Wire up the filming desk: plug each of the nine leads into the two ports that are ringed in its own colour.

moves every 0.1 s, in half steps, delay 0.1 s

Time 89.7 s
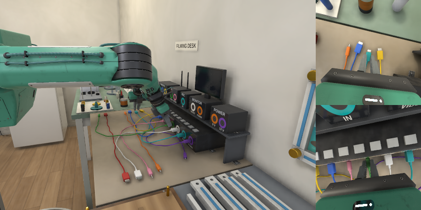C517 R513592464539591515535500406012e482510368 L466593530484590539593500538013e398513553

L500524500499502499500
L499526499
L499520499
L499512499
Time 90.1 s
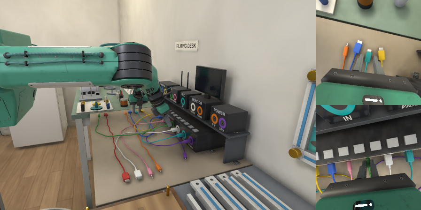C517 R513592464540591515535500406012e482510368 L466598530485591539593500537029e398515553

hold
L499502499
hold
R500498500500500500514 L499502499500500500471
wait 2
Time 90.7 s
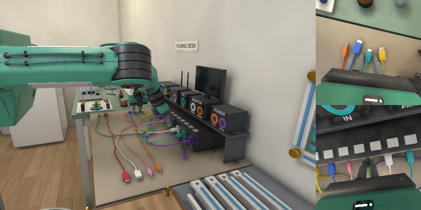C517 R513592464539591515535500406018e482510368 L466599530484591539593500537019e398516553

hold
R499496499
R492482494500506500500
R485466490500512500500
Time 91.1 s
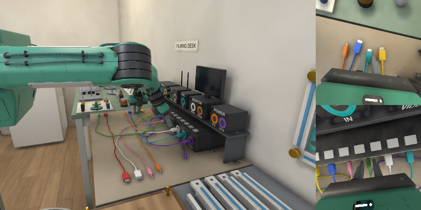C517 R513591464540591514535500406026e482510368 L466599530484591539593500537017e398516553

R483460480500522500500
R488464470501530501500
R495474460500534503500
R499484456500536503500
